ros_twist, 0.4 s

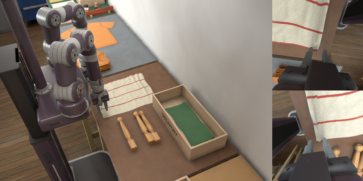R 207 4 858, 0 0 -100, 100 1 0, 35. L 203 277 856, 0 0 -100, -100 0 0, 35. Base. Camera 67 -1070 1923, 24 71 -66, 93 -37 -6

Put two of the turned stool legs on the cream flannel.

right_twist: {linear: {x: 0.016, y: -0.003, z: 0.064}, angular: {x: 0.00, y: 0.00, z: 0.00}}
right_gripper: {position: 0.035}
left_twist: {linear: {x: 0.016, y: -0.001, z: 0.065}, angular: {x: 0.00, y: 0.00, z: 0.00}}
left_gripper: {position: 0.035}
cmd_vel: {linear: {x: 0.000, y: 0.000}, angular: {z: 0.000}}
